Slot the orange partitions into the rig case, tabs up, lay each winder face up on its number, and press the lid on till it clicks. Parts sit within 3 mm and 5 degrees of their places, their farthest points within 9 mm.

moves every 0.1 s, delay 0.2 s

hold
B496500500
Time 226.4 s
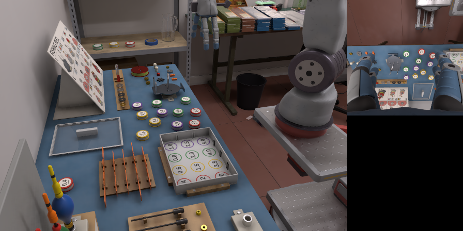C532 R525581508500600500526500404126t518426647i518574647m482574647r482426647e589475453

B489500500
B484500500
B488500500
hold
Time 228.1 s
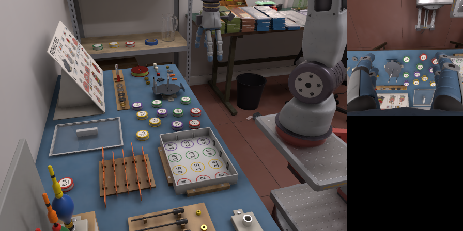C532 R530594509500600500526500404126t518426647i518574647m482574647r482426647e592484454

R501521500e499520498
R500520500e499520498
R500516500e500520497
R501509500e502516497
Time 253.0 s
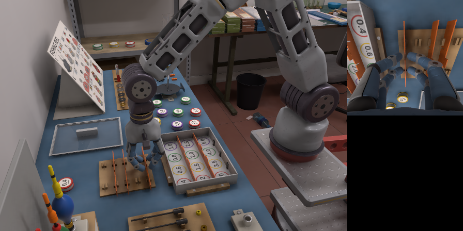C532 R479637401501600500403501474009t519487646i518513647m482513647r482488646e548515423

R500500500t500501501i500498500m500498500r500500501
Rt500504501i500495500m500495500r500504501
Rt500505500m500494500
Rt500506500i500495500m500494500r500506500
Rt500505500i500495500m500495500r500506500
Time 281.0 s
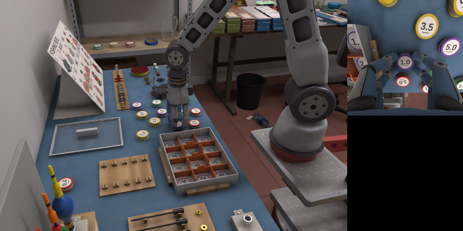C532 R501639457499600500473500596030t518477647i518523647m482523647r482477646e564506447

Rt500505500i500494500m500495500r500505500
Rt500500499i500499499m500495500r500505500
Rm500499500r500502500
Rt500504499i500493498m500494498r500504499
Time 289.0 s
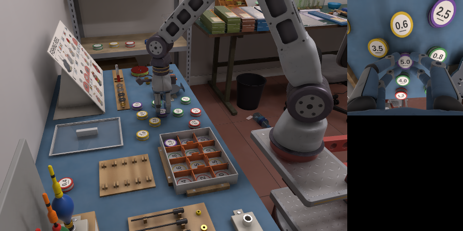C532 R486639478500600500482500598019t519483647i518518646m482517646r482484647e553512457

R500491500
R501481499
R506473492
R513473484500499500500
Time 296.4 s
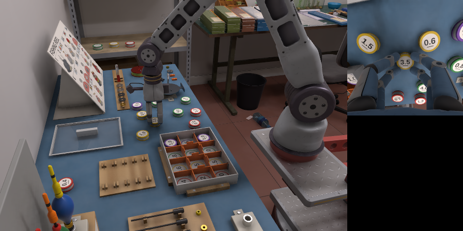C532 R480639462500600501488499599020t519482646i518519647m482518647r482482647e550513450

Rm500494499r500499499
Rm500493499
Rt500501500i500498500m500496499r500504499
Rt500504499i500495498m500493497r500507498
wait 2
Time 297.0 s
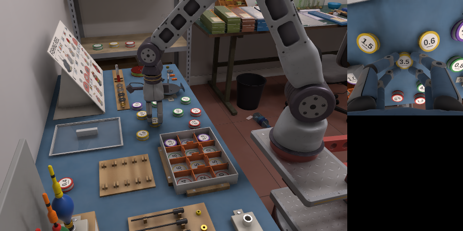C532 R480639462500600501488499599022t519481646i518519647m482515647r482482647e550513450

R500491500
R501480498m500495498
R508473490
R516473481500499500500i500496499
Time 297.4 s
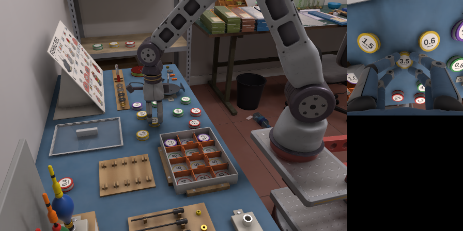C532 R480638462500600501488499599019t519483646i518518646m482513646r482484646e550512450

R527482470500497500500
R534494462500497500500
R537500458500497500500
R537501459499497499500
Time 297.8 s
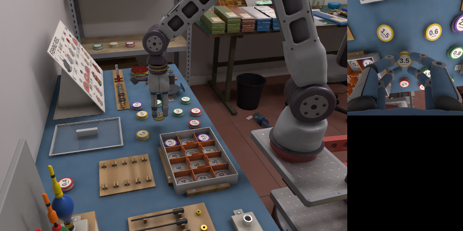C532 R487627454500600501486499599019t519483646i518518646m482512646r482485646e562507446

R537501459499497499500
R537501458500497500500
R537501458500497500500
R537501459499497499500
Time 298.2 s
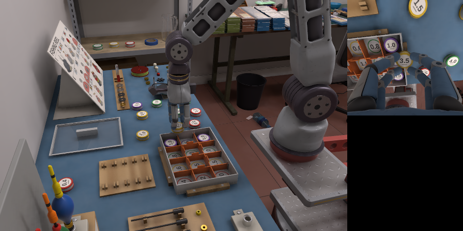C532 R504628437500600501481499598019t519483646i518518646m482512646r482485646e575502440

R537501459499497499500
R535501460499497500500
R529501467499498500500
R521500476499498499500
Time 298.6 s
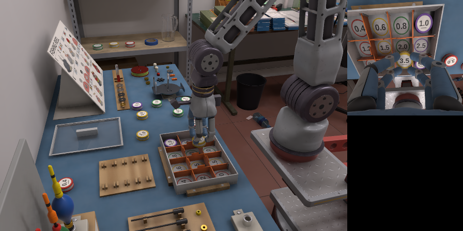C532 R521628419500600501477499597019t519483646i518518646m482512646r482485646e586500437

R511500487
hold
hold
hold
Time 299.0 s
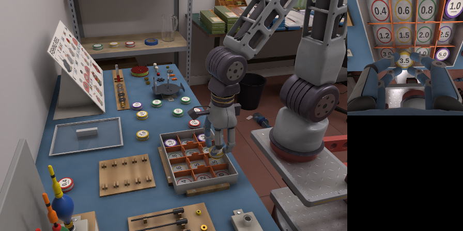C532 R531628408500600501474499596019t519483646i518518646m482512646r482485646e592499437

hold
hold
hold
R500509500501500501500
R500517501
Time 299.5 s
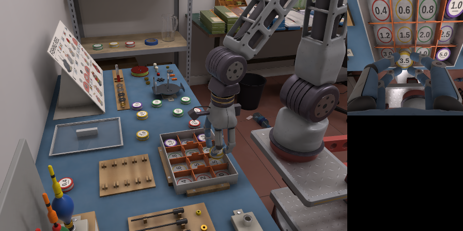C532 R530628408500600500474500596019t519483646i518518646m482512646r482485646e591499437

R500517501
R500513501
R500511500501500501500
R500509500
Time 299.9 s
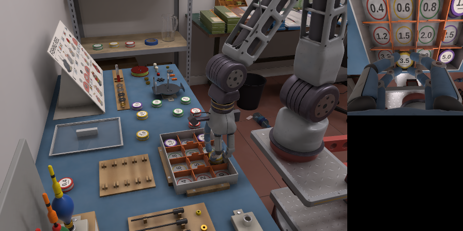C532 R530634409499600501474499597019t519483646i518518646m482512646r482485646e587500434

R500505500
hold
Rt500501499i500497499m500499499r500502499
Rt499500500i500499500m500503500r500499500
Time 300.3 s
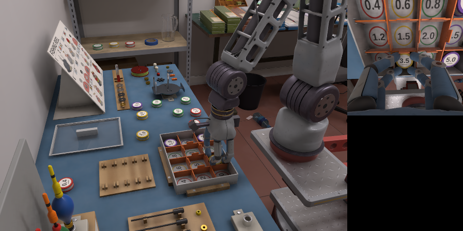C532 R530637409499600502474498597019t519482646i518518646m482512646r482485646e584500433

Rt500499501i500501501m500506501r500497501
Rm500507501r500496501
Rm500505501
Rr500498500
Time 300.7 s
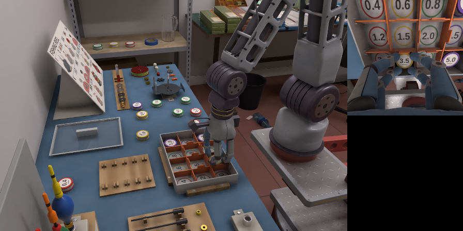C532 R530637409498600502474498596020t518482646i518518646m482514646r482484646e584500433

R500500500
R500495500i500502500
R500488502t500499499m500504500r500498500
R496482510499501499500t500496499i500505500m500507500r500495500
R492482521498502499500i500504500m500505500r500496500
